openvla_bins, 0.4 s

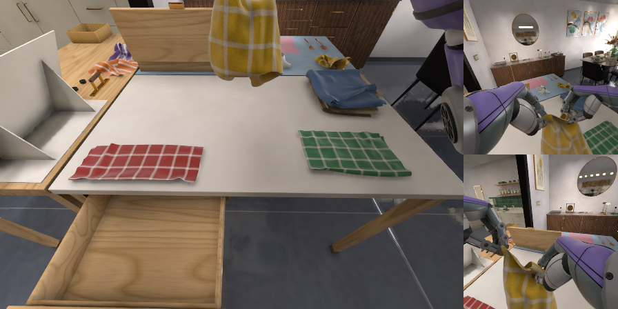R 51 -283 305, -60 48 63, -5 -82 58, 1, tips 14 42 122, 21 57 125, 4 57 125, -13 53 121. L -34 -314 254, 50 54 67, -14 82 -56, 0, tips 16 -43 122, 21 -56 126, 4 -54 124, -13 -51 122. Base. Head 0 50. Camera 1253, 0 -64 -77

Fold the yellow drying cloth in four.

138 130 130 125 116 136 0 128 128 128 128 128 128 128 128 128 128 128 128 143 126 124 130 124 130 0 128 128 128 128 128 128 128 128 128 128 128 128 128 128 128 128 128
